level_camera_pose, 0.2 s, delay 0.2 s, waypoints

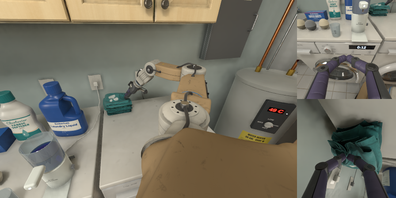R -151 401 697, -58 73 36, -18 31 -93, 0, tips 0 -9 147, 0 8 148. L -313 439 -39, -32 41 85, 93 0 36, 0, tips 0 7 145, 0 -7 146. Base. Head -75 32. Camera 500, 0 52 85, 100 0 0
R462600424442573536482531407000t500500500i500500500 L422610240468541585593500536000t500500500i500500500 B500500500 E500500

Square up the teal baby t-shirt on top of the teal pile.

R462602424440569540483538409000t500519491i500474486 L422610240467541585593500536000t500497499i500504498
